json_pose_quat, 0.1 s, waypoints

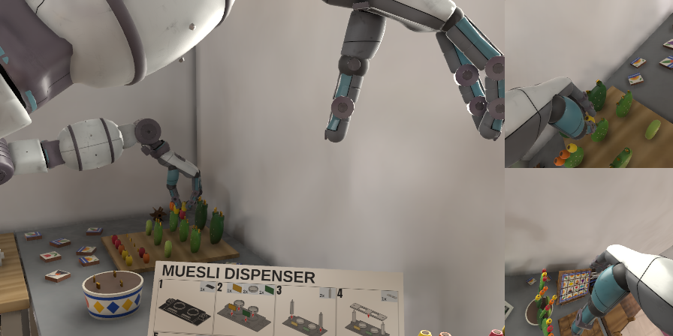R 698 -651 559, 8 -6 -99, 80 -59 10, 119, tips 21 -14 152, 30 130 154, 6 130 155. L 757 561 152, -2 4 -100, -98 18 3, 9, tips 22 -43 154, 34 -72 154, 9 -72 155. Camera 362 -1115 629, 34 92 -21, 94 -35 1
{"right": {"position": [0.698, -0.651, 0.559], "rotation": [0.046, 0.893, 0.448, 0.021], "gripper": 0.119, "thumb": [0.021, -0.014, 0.152], "index": [0.030, 0.130, 0.154], "middle": [0.006, 0.130, 0.155]}, "left": {"position": [0.757, 0.561, 0.152], "rotation": [0.008, -0.638, 0.769, 0.023], "gripper": 0.009, "thumb": [0.022, -0.043, 0.154], "index": [0.034, -0.072, 0.154], "middle": [0.009, -0.072, 0.155]}}

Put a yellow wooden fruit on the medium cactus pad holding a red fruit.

{"right": {"position": [0.696, -0.651, 0.560], "rotation": [0.046, 0.893, 0.448, 0.023]}, "left": {"position": [0.760, 0.562, 0.147], "rotation": [0.011, -0.637, 0.771, 0.021], "gripper": 0.000, "thumb": [0.021, -0.049, 0.152], "index": [0.033, -0.072, 0.154], "middle": [0.008, -0.067, 0.153]}}
